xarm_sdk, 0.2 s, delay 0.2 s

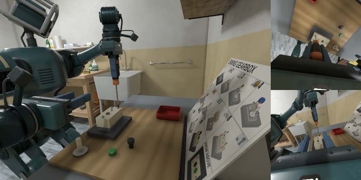R 410 -261 1050, 17 98 0, 98 -17 -1, 46. L 452 -59 1080, 2 -1 -100, 5 -100 1, 29. Base. Camera 641 -580 1159, -20 94 -26, 98 20 -6
right.set_servo_cartesian([410.4, -261.1, 1050.0, -86.5, -89.4, -13.5])
right.set_gripper_position(358)
left.set_servo_cartesian([452.4, -58.8, 1080.4, 179.4, -0.9, 2.9])
left.set_gripper_position(223)
base.move(0.0, 0.0, 0.0)

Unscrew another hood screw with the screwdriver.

right.set_servo_cartesian([411.0, -261.4, 1049.8, -86.6, -89.4, -13.5])
left.set_servo_cartesian([451.5, -57.8, 1076.4, 179.6, -0.6, 55.9])
left.set_gripper_position(6)
base.move(0.0, -0.2, 0.0)
